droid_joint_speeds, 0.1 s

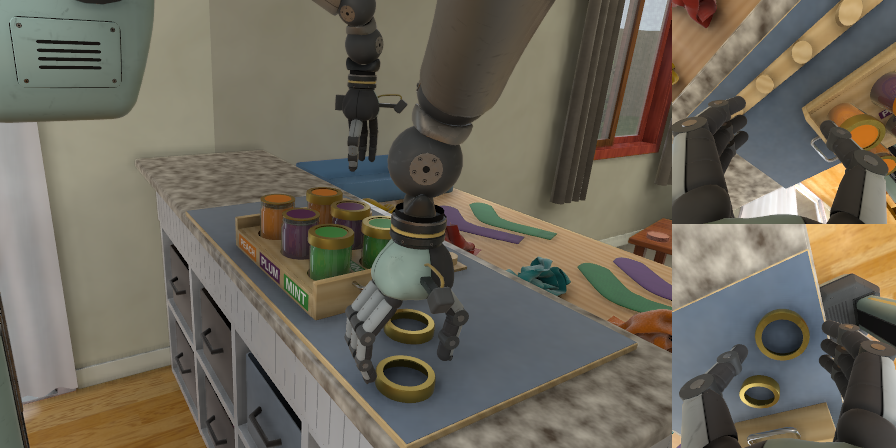R joints 94 73 -123 127 -65 -16 -21, 344 -350 53, 0 0 -100, -95 32 0, 86, tips 0 -52 144, 23 51 146, 0 51 147, -23 50 147. L joints 113 14 -136 80 -53 28 -159, 620 147 164, 0 0 -100, -72 -70 0, 86, tips 0 53 145, 23 -51 146, 0 -51 147, -23 -51 146. Torso joints 838. Camera -21 -736 399, 52 78 -34, 84 -54 4

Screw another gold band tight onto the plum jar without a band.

[-0.23, -0.06, -0.05, -0.22, 0.26, -0.10, -0.20, 0.36, 0.000, 0.040, 0.010, 0.000, -0.045, 0.002, 0.000, -0.036, 0.000, 0.000, -0.027, 0.001, 0.00, -0.01, 0.00, -0.01, 0.00, 0.01, 0.00, 0.31, 0.000, 0.000, 0.000, 0.000, 0.000, 0.000, 0.000, 0.000, 0.000, 0.000, 0.000, 0.000, -0.001]
